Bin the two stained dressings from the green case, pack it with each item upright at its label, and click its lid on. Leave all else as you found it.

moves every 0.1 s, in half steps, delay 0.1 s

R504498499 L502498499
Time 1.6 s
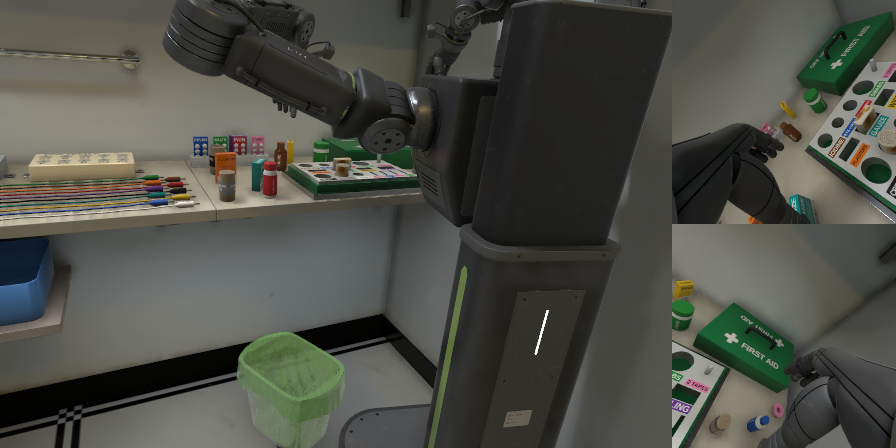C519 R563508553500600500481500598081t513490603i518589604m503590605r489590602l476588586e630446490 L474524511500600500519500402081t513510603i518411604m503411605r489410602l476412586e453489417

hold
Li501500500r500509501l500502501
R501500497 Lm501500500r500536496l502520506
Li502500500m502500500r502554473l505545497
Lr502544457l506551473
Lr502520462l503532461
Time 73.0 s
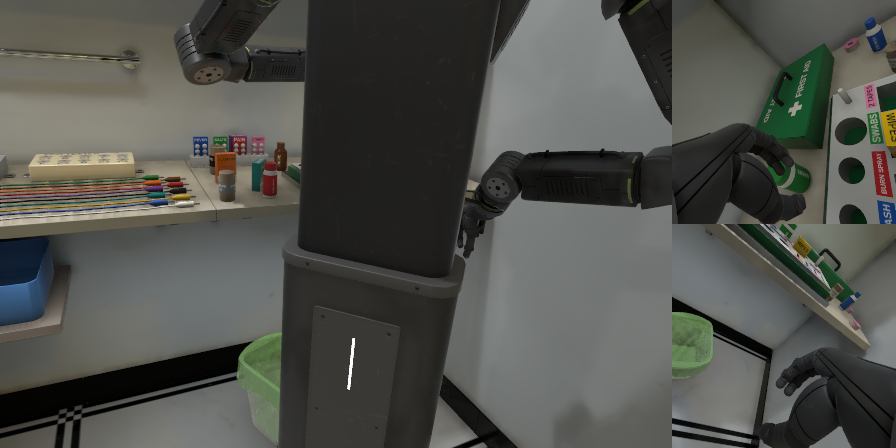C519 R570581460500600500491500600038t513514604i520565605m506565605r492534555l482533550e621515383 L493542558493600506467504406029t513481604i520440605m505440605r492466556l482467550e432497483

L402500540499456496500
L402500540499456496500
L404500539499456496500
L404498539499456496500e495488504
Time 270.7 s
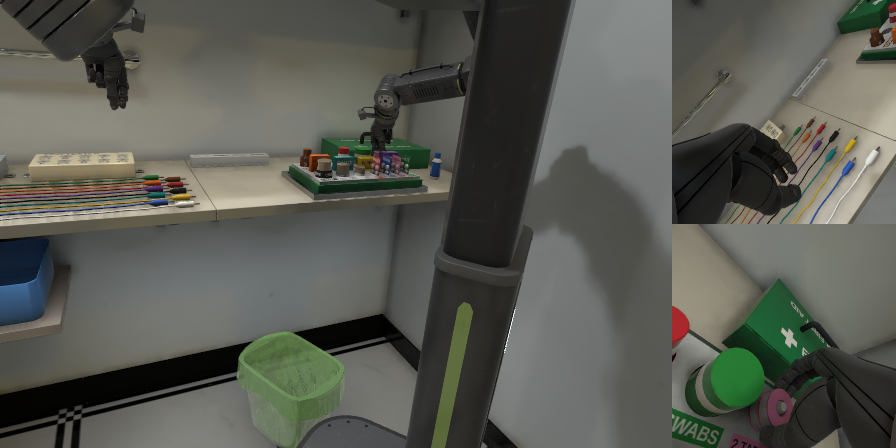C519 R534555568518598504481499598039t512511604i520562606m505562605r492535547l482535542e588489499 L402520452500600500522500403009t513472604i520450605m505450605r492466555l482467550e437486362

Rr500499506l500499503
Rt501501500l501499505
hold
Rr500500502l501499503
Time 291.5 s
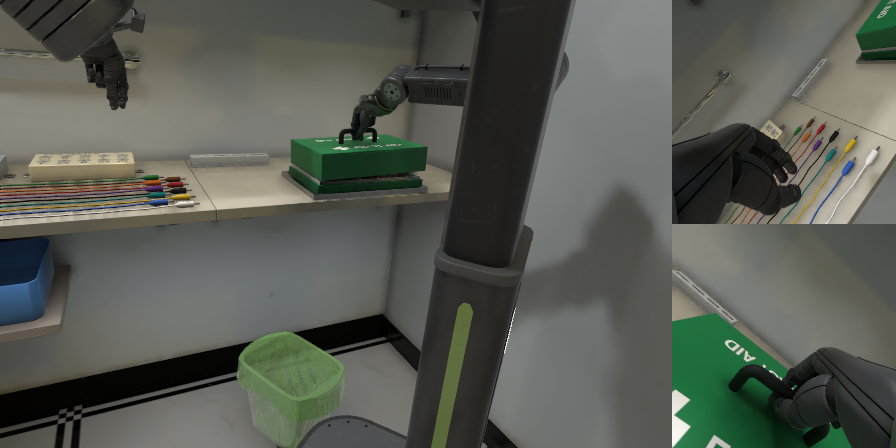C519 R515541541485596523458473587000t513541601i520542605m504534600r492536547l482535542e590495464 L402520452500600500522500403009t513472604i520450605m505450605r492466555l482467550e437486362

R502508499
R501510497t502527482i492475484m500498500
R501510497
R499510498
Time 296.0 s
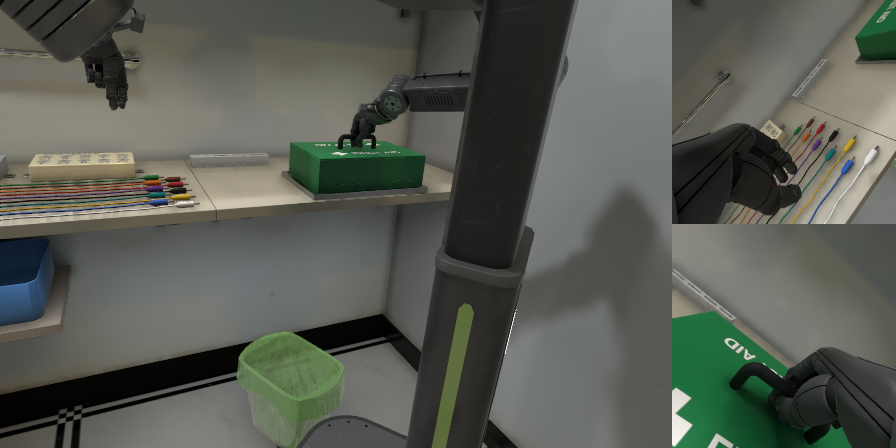C519 R515546541483596523462472588000t513543601i520543605m504533599r492536547l482535542e590495466 L402520451500600500522500403009t513472604i520450605m505450605r492466555l482467550e437486362

hold
hold
hold
R502498499498502501500
R502494499
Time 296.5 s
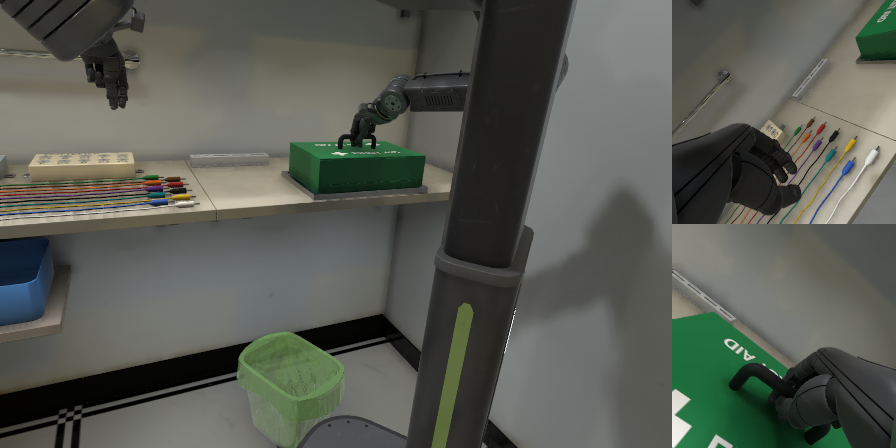C519 R515546541482596523462471588000t513543601i520543605m504533599r492536547l482535542e590495465 L402520452500600500522500403009t513472604i520450605m505450605r492466555l482467550e437486362

R502494499498500501500
hold
hold
hold
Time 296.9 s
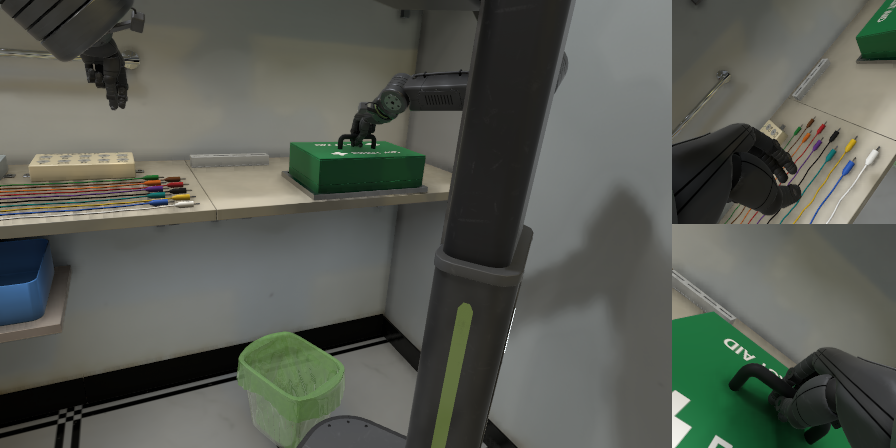C519 R515546541482596522463472589000t513543601i520543605m504533599r492536547l482535542e591495465 L402520452500600500522500403009t513472604i520450605m505450605r492466555l482467550e437486362

hold
Re482512475
Re460526451
Re443534434
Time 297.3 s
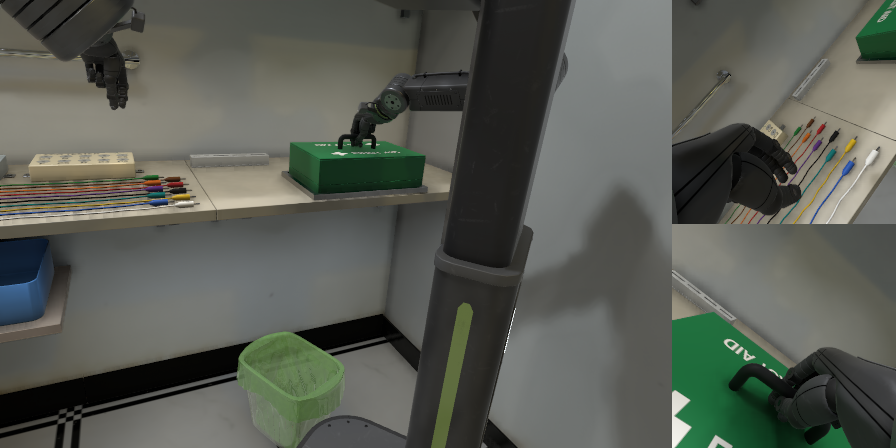C519 R515546541482596522463472589000t513543601i520543605m504533599r492536547l482535542e590495464 L402520452500600500522500403009t513472604i520450605m505450605r492466555l482467550e437486362

Re434534433
Re429530437
Re432524447
hold
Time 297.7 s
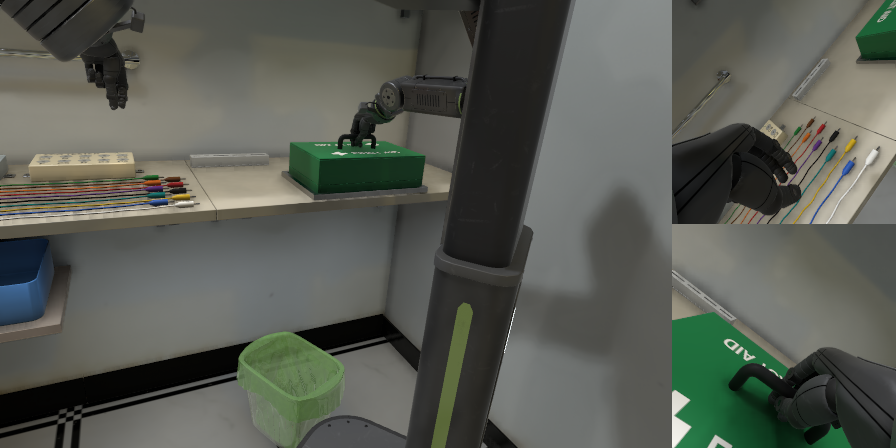C519 R515546541482596522463472589000t513543601i520543605m504533599r492536547l482535542e579501453 L402520452500600500522500403009t513472604i520450605m505450605r492466555l482467550e437486362

hold
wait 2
R502498499
hold
hold
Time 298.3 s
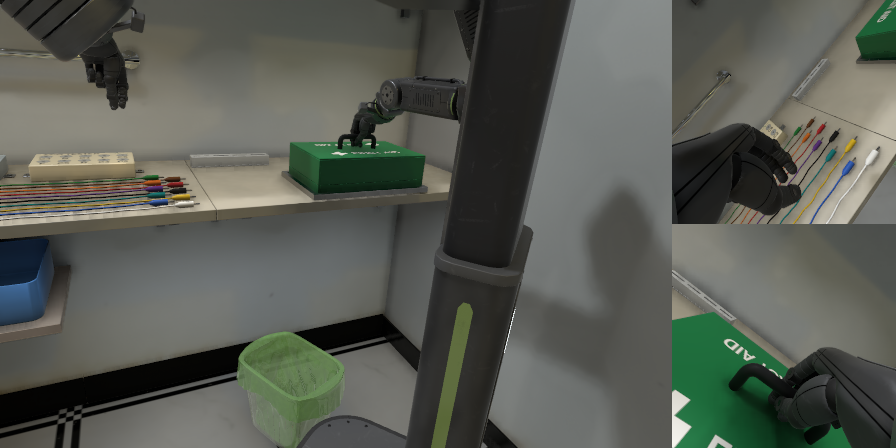C519 R515546541482596522463472589000t513543601i520543605m504533599r492536547l482535542e574503449 L402520452500600500522500403009t513472604i520450605m505450605r492466555l482467550e437486362

hold
R501496497t504524485i495485493m499493496
R501498497t501510495i498494497m500497498e508498505
Rt500499500i499500500m500501500
Rt500499500i499501500
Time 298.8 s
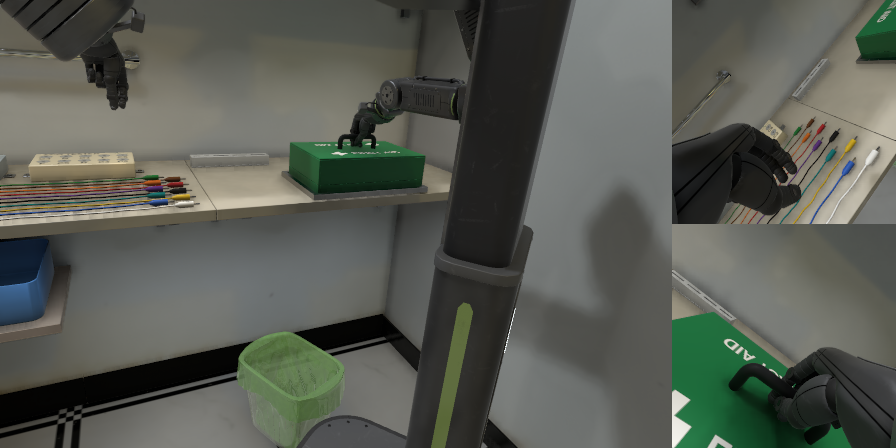C519 R515546541482596522463472588000t513542601i521544605m504533600r492536547l482535542e574503449 L402520452500600500522500403009t513472604i520450605m505450605r492466555l482467550e437486362

R502494499t500498500i500501500m500502500
R502492499t499497500i500502500m500503501e511496506
R504488499t499493501i500505500m500508502r500500501l500500501e517494511
R503486497t499482502i500511500m500521504l500499503e519492510
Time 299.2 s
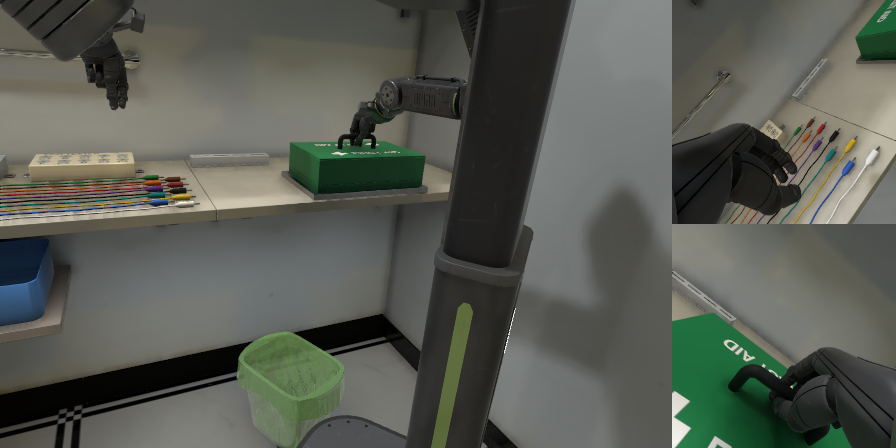C519 R515545541482596522463472589000t514540601i521547606m504535599r492536547l482535542e575503450 L402520452500600500522500403009t513472604i520450605m505450605r492466555l482467550e437486362

R503484497t498474503i500514500m501530505r500498505l501497503e513494506
R501484497t499477502i500515500m501525504r500499503l500499503e508496503
R502466499t500488502i499510500m501513502e508498505
R503442501500498500500r500500502l500500502e518494513
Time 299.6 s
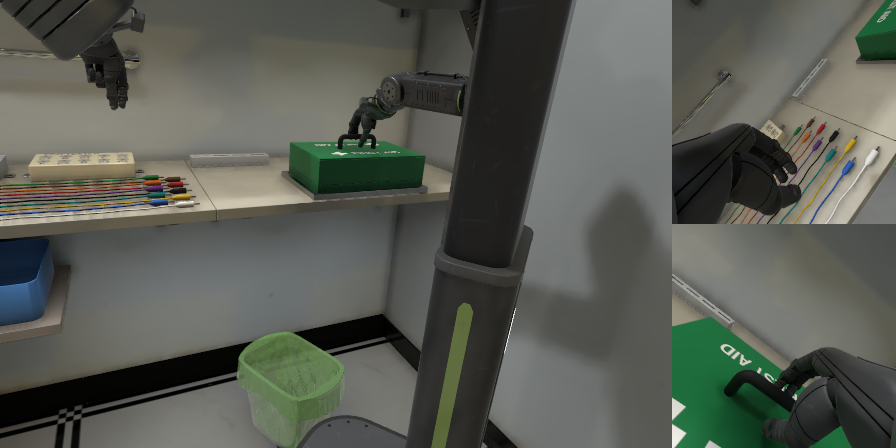C519 R515542541482596522463472589036t512515604i521563606m505564605r492534551l482533546e578501451 L402520452500600500522500403009t513472604i520450605m505450605r492466555l482467550e437485362

R509428514499488496500t500499500
R516426526495476491500
R521442537493466488500r500500502l500500501
R522460541491462486500l500500501
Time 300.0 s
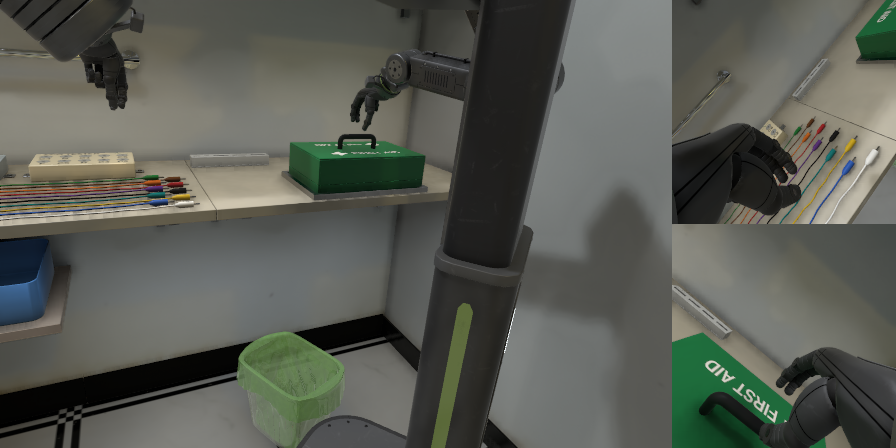C519 R517530544483597519454475585040t513513604i520566606m505566605r492534553l482533548e585499459 L402520452500600500522500403009t513472604i520450605m505450605r492466555l482467550e437486362

R524472545490460485500l500500501
R524474545490460485500r500499502l501500502
R521474543490460485500
R520474542492460486500e530422596
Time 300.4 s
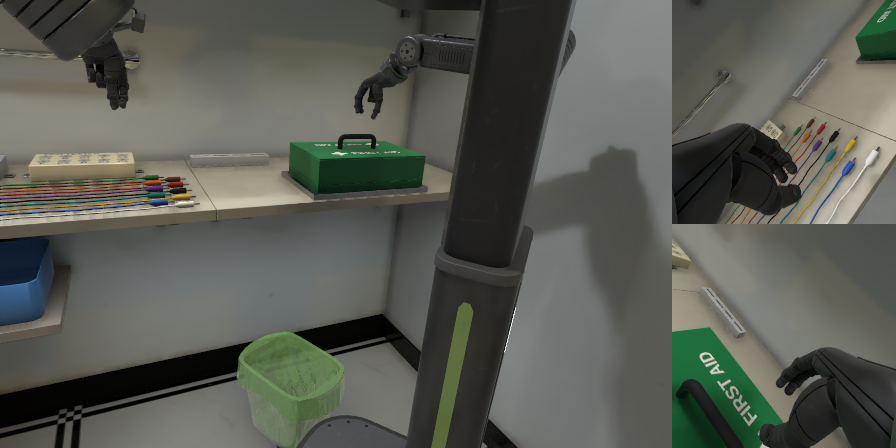C519 R521525551489599510433485572040t513513604i520566606m505566605r492534555l482533549e598486480 L402520452500600500522500403009t513472604i520450605m505450605r492466555l482467550e437486362

R520476542492460486500e513440579
R522476541491462486500e499460565
R518478536491466488500e489482549
R514480527495472491500e485498534
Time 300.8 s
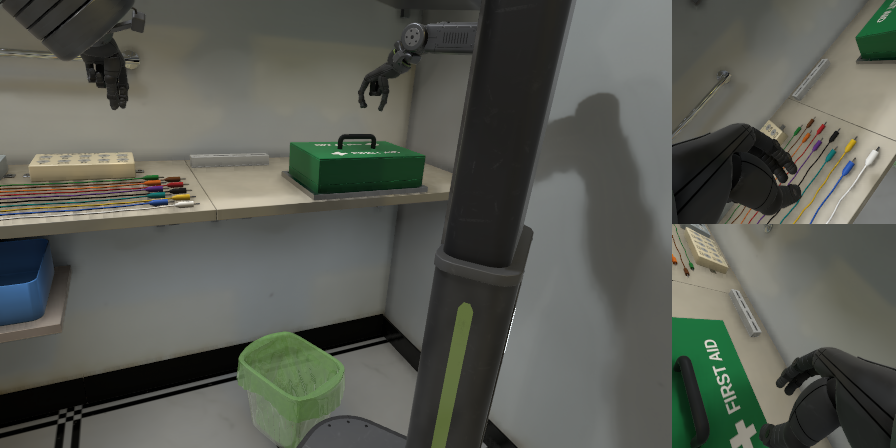C519 R525521559496600503416496554040t513513604i520566606m505566605r492533556l482533550e602474496 L402520452500600500522500403009t513472604i520450605m505450605r492466555l482467550e437486362

R508486516498482494500e487504518
hold
hold
hold
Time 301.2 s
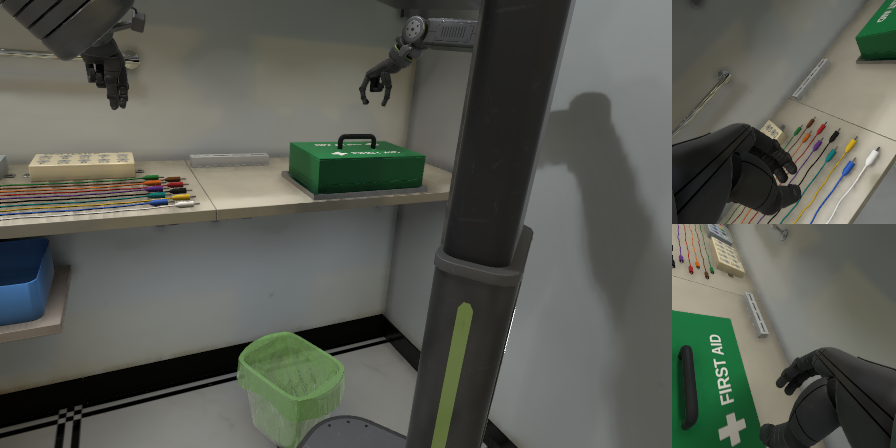C519 R526519562499600500411499545040t513513604i520566606m505566605r492533556l482533550e600474500 L402520452500600500522500403009t513472604i520450605m505450605r492466555l482467550e437485362

hold
hold
hold
hold
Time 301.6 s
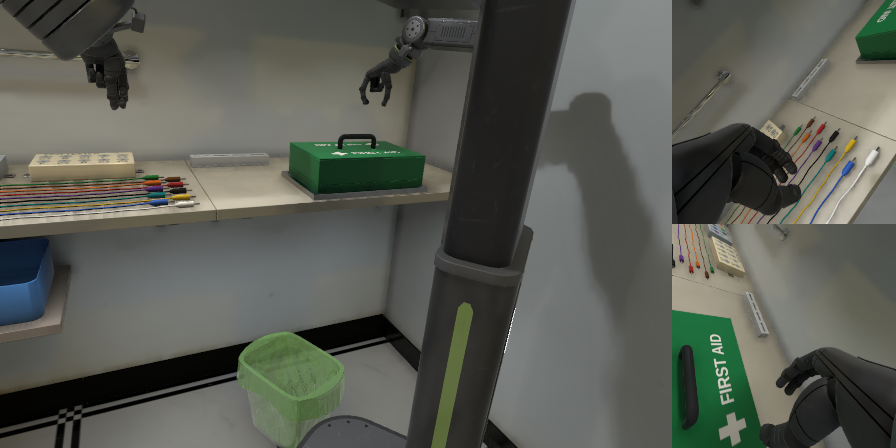C519 R526519562500600501411499546040t513513604i520566606m505566605r492533556l482533550e600474500 L402520452500600500522500403009t513472604i520450605m505450605r492466555l482467550e437485362

hold
hold
hold
hold
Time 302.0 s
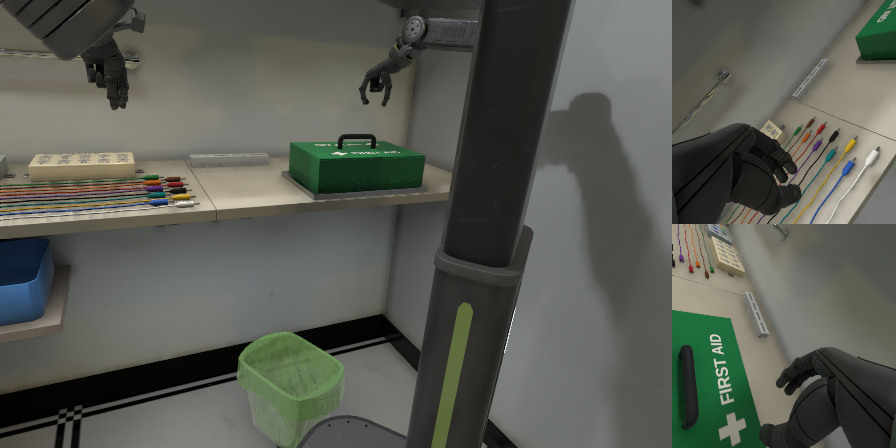C519 R526519562500600501411499546040t513513604i520566606m505566605r492533556l482533550e600474500 L402520452500600500522500403009t513472604i520450605m505450605r492466555l482467550e437485362

done
